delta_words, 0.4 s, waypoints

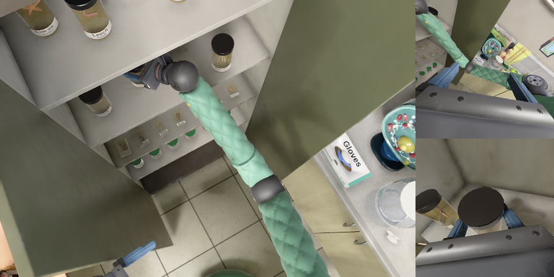R -228 1012 520, -78 47 41, 46 0 89, 68. L -83 777 -61, 76 38 54, 65 -32 -69, 110. Camera 1126, 0 96 27, 100 0 0

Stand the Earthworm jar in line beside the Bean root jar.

R right 86 down 5 near 15 ccw 4 close 13 L right 1 tipaway 0
